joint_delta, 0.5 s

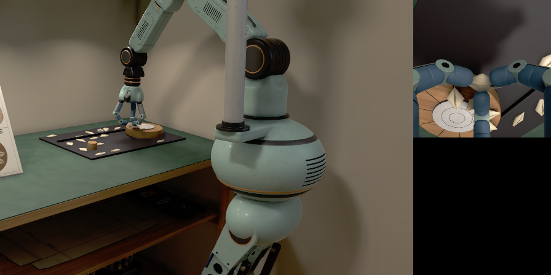R joints 0 48 92 2 35 -9, 537 3 65, -1 2 -100, 99 12 -1, 20, tips 0 -19 132, 15 8 132, -15 8 132. Torso joints 314. Base. Camera -804 1252 518, 60 -76 -25, -77 -63 9

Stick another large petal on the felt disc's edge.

R579488526501498847485t500501500i497499499m503499499 B500500500
